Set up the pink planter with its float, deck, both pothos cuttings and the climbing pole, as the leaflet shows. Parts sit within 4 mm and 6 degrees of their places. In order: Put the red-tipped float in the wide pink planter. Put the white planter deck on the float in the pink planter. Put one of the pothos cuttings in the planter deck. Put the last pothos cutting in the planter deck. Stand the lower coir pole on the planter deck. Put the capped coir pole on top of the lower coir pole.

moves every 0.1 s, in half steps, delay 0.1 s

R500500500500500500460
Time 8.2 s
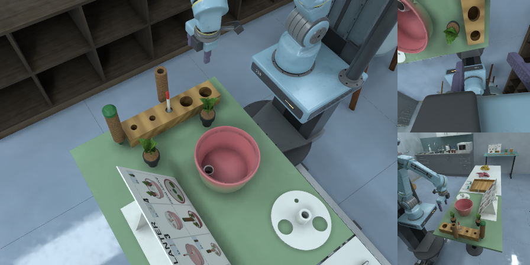C559 R513682418500600499444500583072e576598459

R492506497499508503460
R480516493498520505460
R467528487497532508469
R456536485495542510500
R450540483494548513500
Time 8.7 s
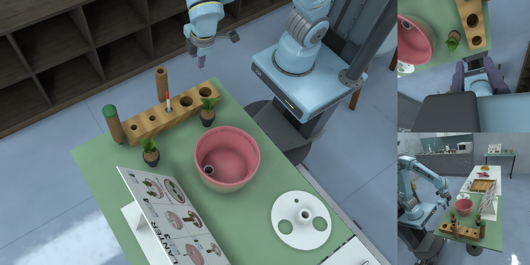C559 R508686416495600498460500592032e573599457

R450542483494550513500
R450542483497550514500
R449542485500550515500
R451540485501548514500
R452538487501548513500
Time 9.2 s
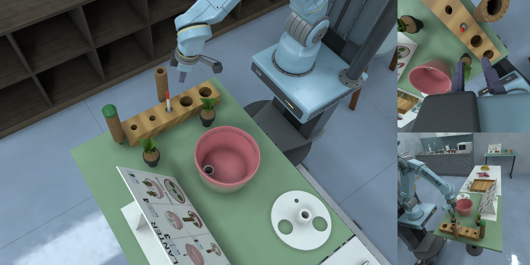C559 R494698412482598500506501600030e564604448

R459534488502542512500
R469524491502532510500
R481514495502518506500
R493506498501506502500
R500502500
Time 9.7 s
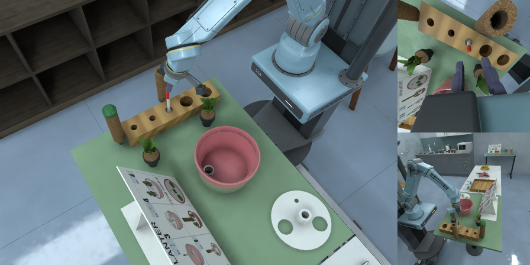C559 R485704409475597508534501594030e559610437

hold
R500500500500500500500
R497514503
R492536507
R489554511
R487558511
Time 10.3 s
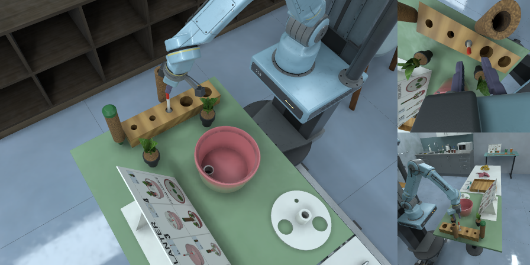C559 R485708410475597508534501594030e557612436

R489552511
R493544509
R496528506
R497512503
hold
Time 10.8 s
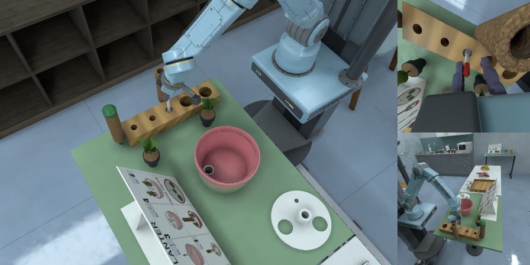C559 R482721412475597508534501594030e551617433

hold
R500498500500500500479
hold
hold
hold
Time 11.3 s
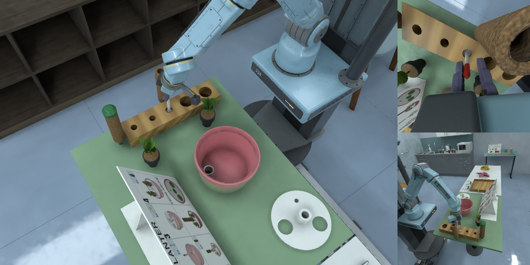C559 R482721413475597508534501594017e551617433

R500500500500500500497
hold
hold
hold
R500476500
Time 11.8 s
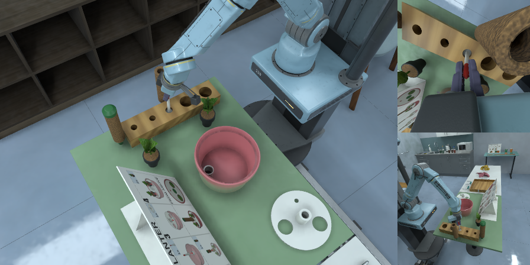C559 R482721413475597508534501594009e551617433

R500450500
R500432500
R503430497
R518428485500496500500
R538432470500492500500
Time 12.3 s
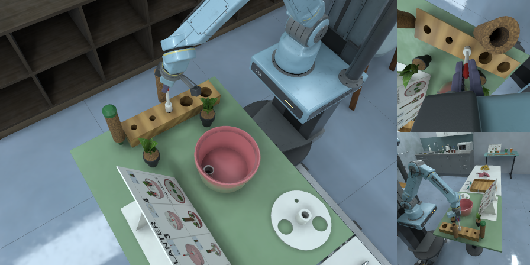C559 R482708412475597508534501594009e556612437

R556448452500488500500
R567466440500486500500
R569472430500484500500
R566474427500484500500
R558474424500484500500
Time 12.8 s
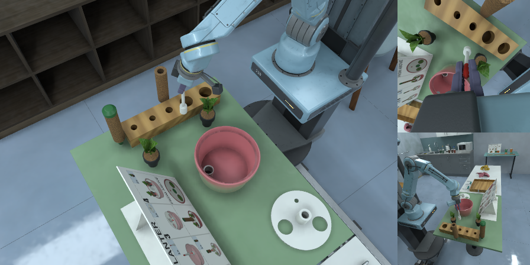C559 R497695399474597505523501597009e568606438

R552474419500484500500
R544474414500484500500
R538476410500484500500
R530478407500484500500
R525488409500484500500
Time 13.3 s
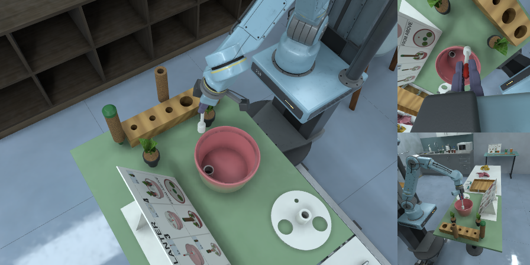C559 R511687376474596501508501600009e574606433

R519522422500486500500
R514558437500488500500
R506582461
R502588484500498500500
R501574497
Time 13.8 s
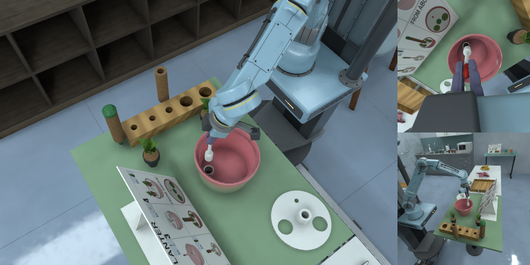C559 R516694358474597499497500600009e572614420

R500554500
R500526500
R500506500
hold
hold
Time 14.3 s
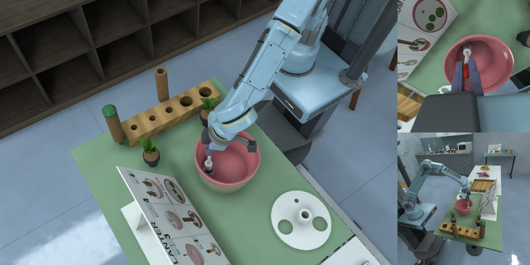C559 R516709357474597499497500600009e570618416

R501508502
R503518501498500501500
R502526499
R502528499
R500534500
R500540500
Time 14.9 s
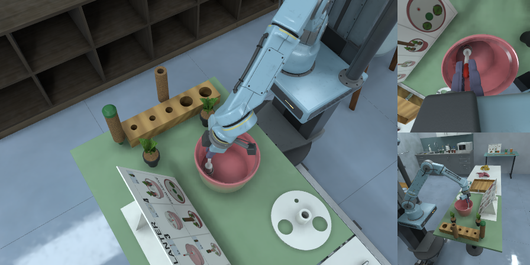C559 R516713357473596498497501600009e569620414

R500534500
R500520500
R500508500
R500504500
hold
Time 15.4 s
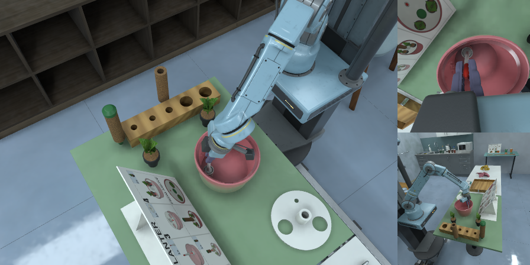C559 R516720357474596498497501600009e568622411

hold
R500502500500500500514
hold
hold
hold
hold
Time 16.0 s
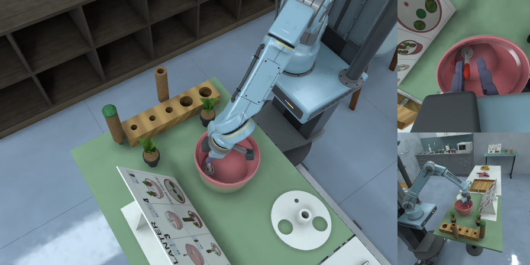C559 R516721357473596498497501600023e568622411

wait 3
R507474495500500500533
R519450488500498500500
R547444477500492500500
R573458467500486500500
R589484459500482500500
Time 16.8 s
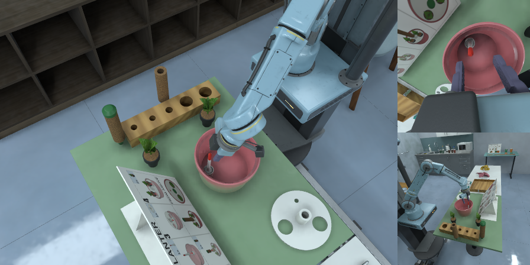C559 R524711353474596497493501600056e572619414

R598508453502478499500
R599520451502478499500
R601522450500478500500
R599522451500478500500
R599522451500476500500
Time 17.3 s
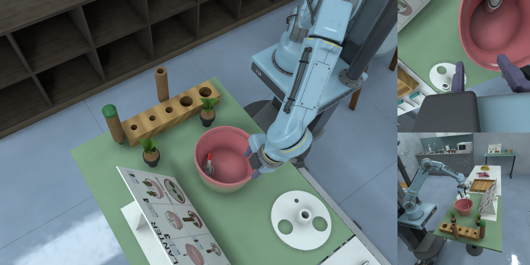C559 R550714341475596492473501596056e584619410

R597520451500476500500
R600522453500476500500e533520474
R599524451500478500500
R595526452500478500500
R596532454500478500500
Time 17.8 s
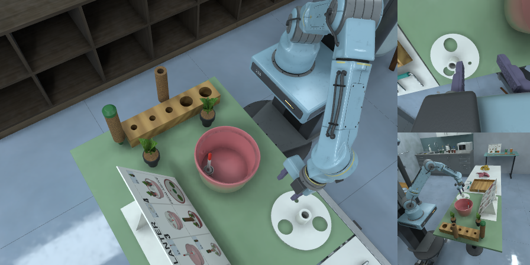C559 R575719329476596488455500589056e594624402

R587538458500480500500
R559542470500486500500
R535542484500492500500
R513526495
R502508499
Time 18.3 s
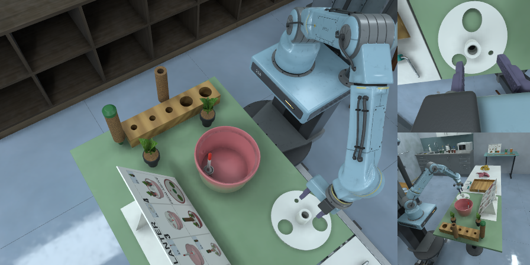C559 R594731320478596485442499581056e603633394

hold
R500500500
R499504498
R496524495499500498500
R488546492
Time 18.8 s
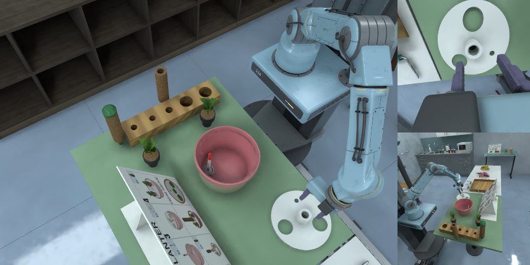C559 R594732319479596485442500581056e603634393

R486558492499500498500
R484558493
R486548497
R489538498
R494522500
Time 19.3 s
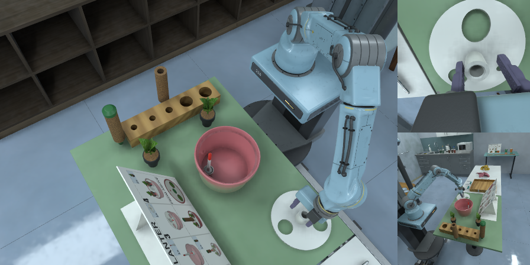C559 R591746318480597484442501581056e601642388

hold
hold
hold
R500498500500500500470
hold
R500500500
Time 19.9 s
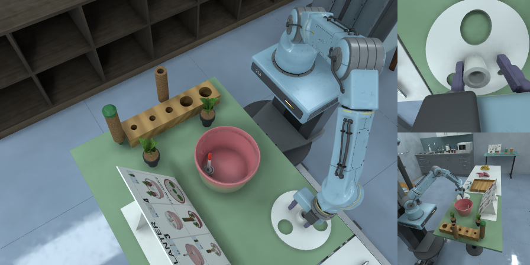C559 R590748318480597484442501581055e600643387

hold
hold
hold
hold
hold
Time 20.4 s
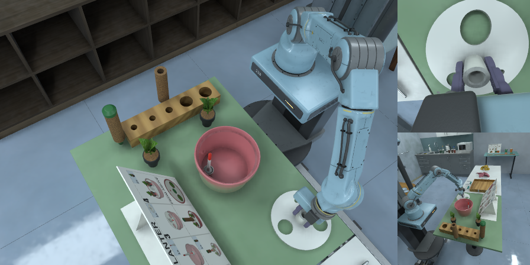C559 R590747318480597484442501581035e600643387

R502476499
R500446500
R493418505500496500500
R487406510500488500500
R473406524500474500500
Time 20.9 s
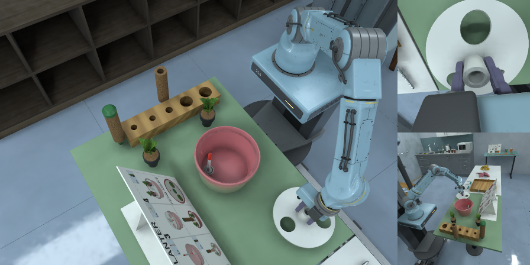C559 R590737318480597484441501580035e600637391

R458416536500460500500
R450434543500452500500
R447450546502448499500
R447464546502448499500
R445470547500448500500
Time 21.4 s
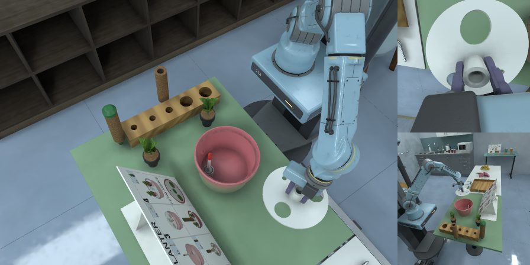C559 R580718326486596478418501558035e586621406

R447474546500448500500
R447474546500448500500e426482557
R444474550500446500500
R446474549500446500500
R448474548500446500500
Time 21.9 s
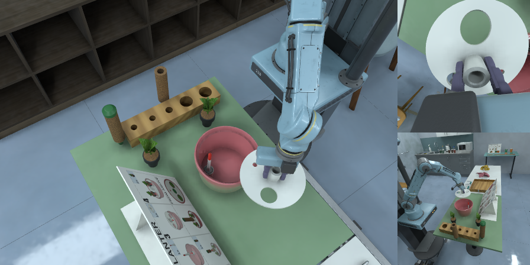C559 R563709340499596474400501506035e567615422

R446474549500448500500
R446474549500448500500
R446474549502446499500
R444478550502446499500
R446482549500446500500
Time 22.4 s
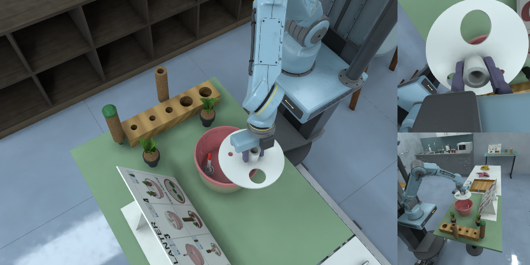C559 R549702354512596476410501457035e551614437

R446492549500448500500
R451504545500452500500
R465524531500466500500
R484536515500482500500
R495528504
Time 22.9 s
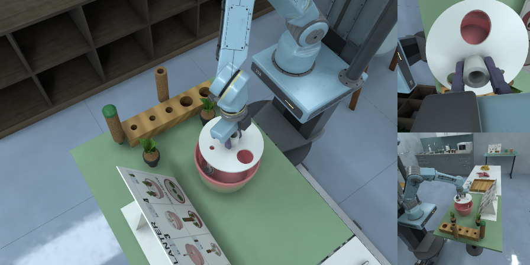C559 R536702366521596483436500423035e540619447

hold
hold
hold
R500504500
R501510497497500499500
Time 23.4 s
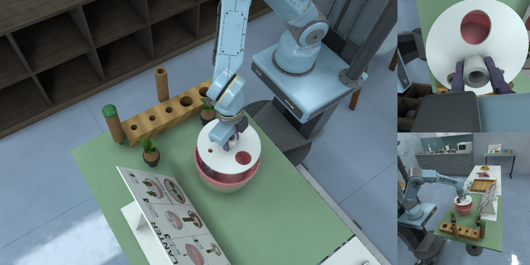C559 R535706366521597484439500421035e538620446

R501518497
R500526500
R500540500
R500550500
R500548500
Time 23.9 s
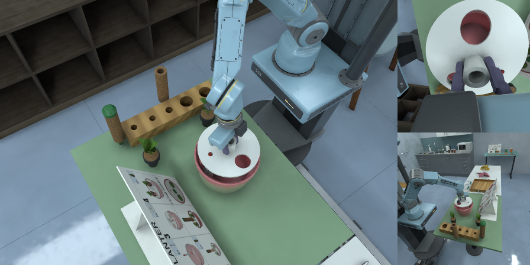C559 R535711366521596483439500421035e535623445

R500542500
R500530500
R500520500
R500508500
hold
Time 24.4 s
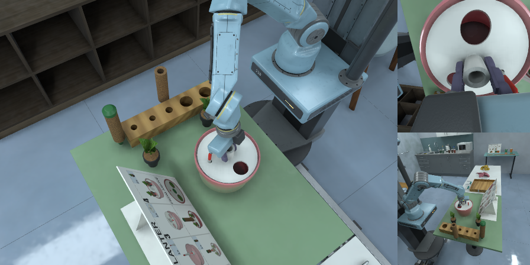C559 R535722366521596483439500421035e532628442

hold
R500502500500500500514
hold
hold
hold
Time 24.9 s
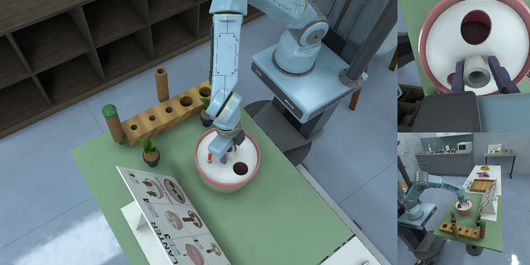C559 R535723366521596483439500421042e532628441

hold
hold
R497472510500500500515
R494444517
R487424527497506499500e515466550
R480422531496514495500
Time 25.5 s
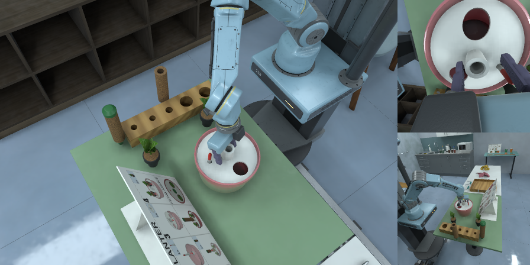C559 R534717368521596483439500421065e534624445

R468456551491528488500
R458498564485540484500
R447524563481548484500
R446530553480550486500
R444534537480550488500
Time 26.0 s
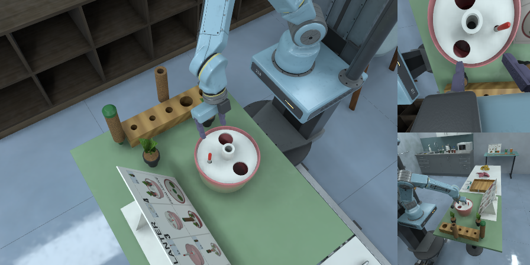C559 R525709381523591466418499443064e534620465

R438534522479550491500
R434532507478550494500
R429532495477548496500
R428532485475548497500
R426532475476550499500
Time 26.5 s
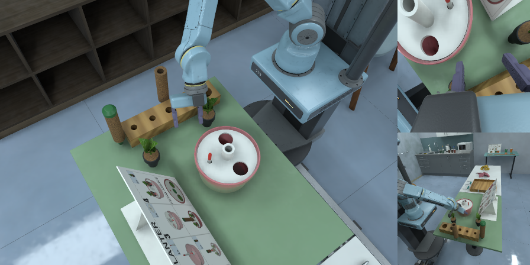C559 R509717387510582443402500482064e526627477

R425530467477548502500
R425528461478546504500
R434524463483540505500
R452518471487528505500
R476508482493514505500
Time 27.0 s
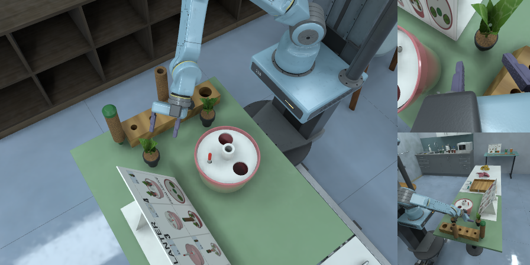C559 R489725379481567429403501526064e517638474

hold
R501500497500502500500
hold
R500500500
R499502498
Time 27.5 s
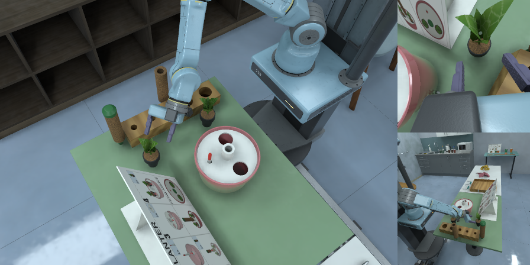C559 R484727376473564428407500536064e516639471

R491514482
R481528467
R475536458
R475538458
R479532463
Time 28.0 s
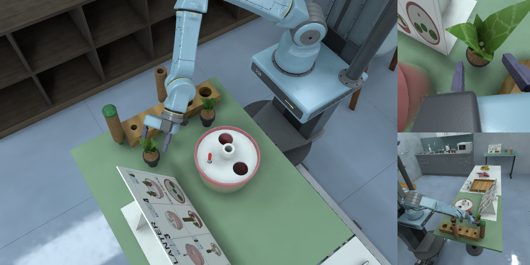C559 R480733369473564428406500535064e513645465

R484526474
R490514487
hold
hold
hold
R500500500500500500488
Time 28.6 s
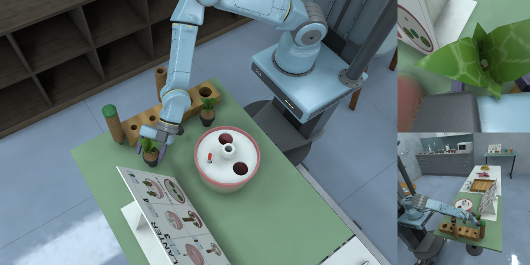C559 R477738364473564428406500535064e511651459

hold
hold
hold
hold
hold
R500476500
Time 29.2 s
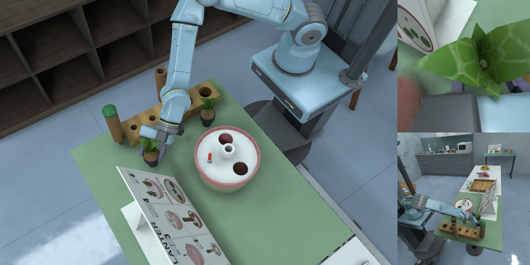C559 R477738364473564428406500535053e511651459

R501450502
R505424502501498502500
R509412501500496500500
R523406504500492500500
R538412509500488500500
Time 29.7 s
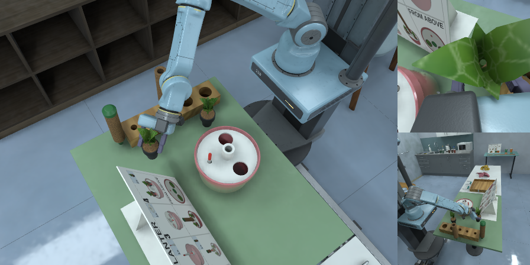C559 R479720364474564428406500533053e517640461

R559424513500482500500
R577438517500476500500
R590454521500470500500
R596470520500468500500
R601484523500468500500
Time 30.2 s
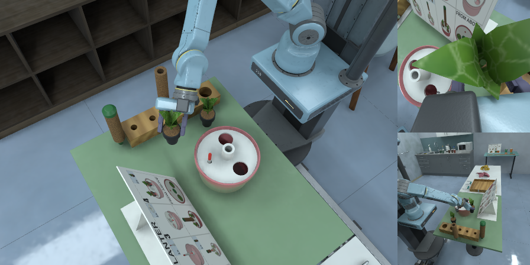C559 R495704368487564424401499516053e525627472

R606492523500466500500
R603500522499466498500
R601506523499466498500
R599516523499468498500
R590526521500472500500
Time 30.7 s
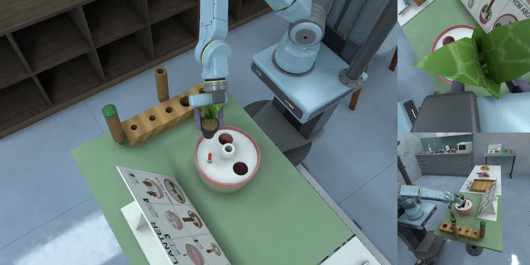C559 R526702375513564424401499483053e526627483

R557538514500480500500
R526540507
R508526503
R502508499
hold
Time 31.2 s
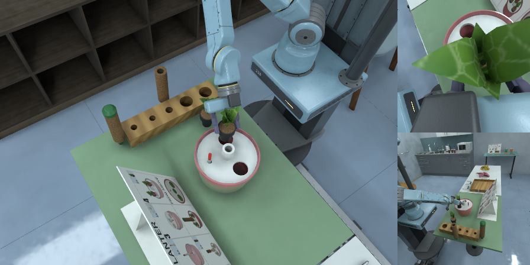C559 R537710378521564426404499472053e522631484

hold
hold
R504512499
R505526496499500498500
R503542497
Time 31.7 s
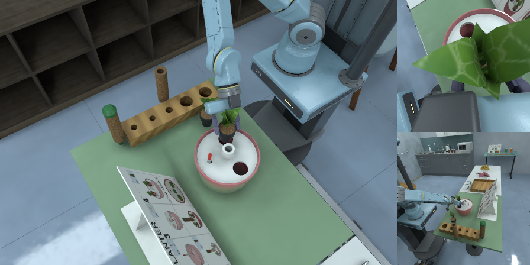C559 R537712377522564426404499472053e522632483

R500550500
R500542500
R500528500
R501514502
hold
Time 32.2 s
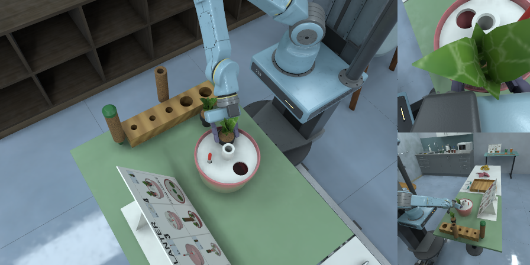C559 R537722377522564426404500472053e516639479

R500500500502500499497
R499500498502500499496
R500500500500500500508
R500500500500500500490
hold
